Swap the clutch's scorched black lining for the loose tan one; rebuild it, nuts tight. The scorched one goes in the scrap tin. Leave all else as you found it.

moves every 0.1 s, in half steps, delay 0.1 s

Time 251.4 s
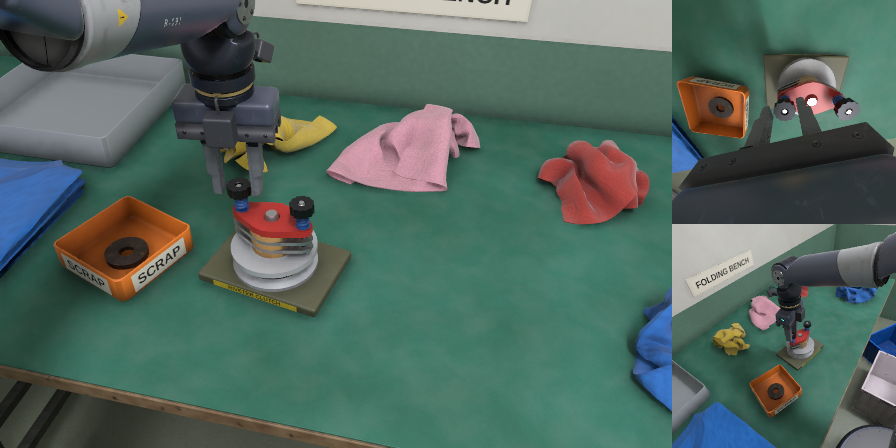C539 R467609398500600500600500493036e442520324

R502498499500406500500
R500498500500386500500
R499498498500382500500
R500500497498380501500
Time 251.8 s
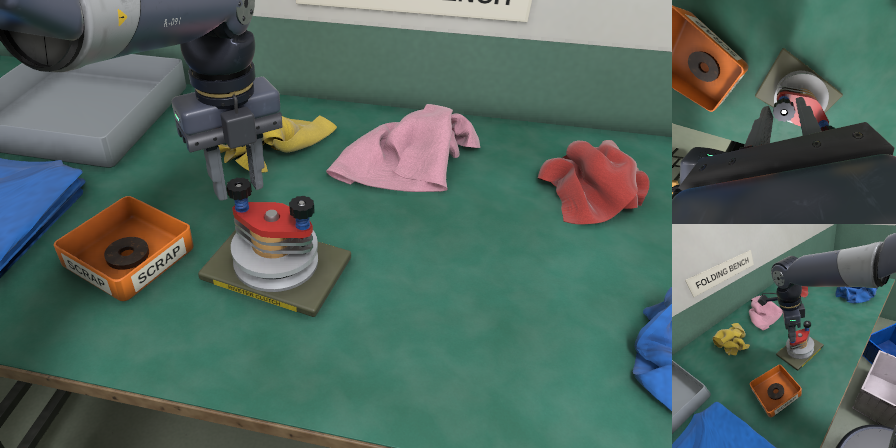C539 R467609398500600500576500565036e442520324

R500498497498380501500
R502498499500378500500
R499498498500382500500
R499500498498382501500
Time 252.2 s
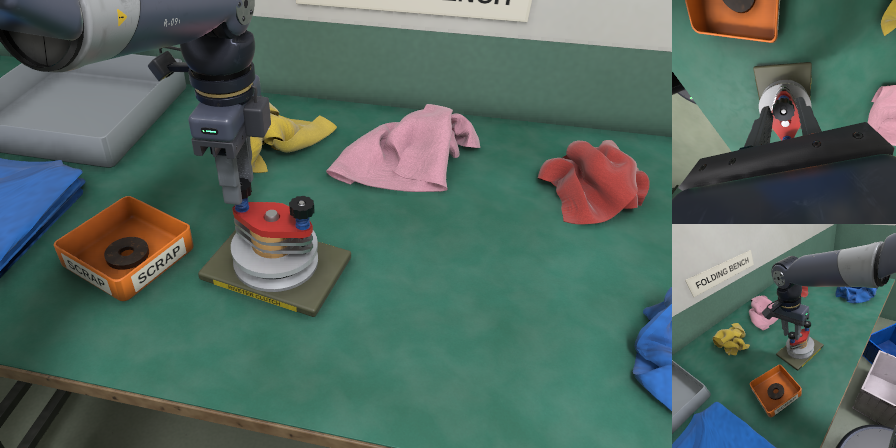C539 R467609398500600500496500600036e442520324

R500500497498380501500
R502498499500380500500
R502498499500382500500
R499498498498380501500
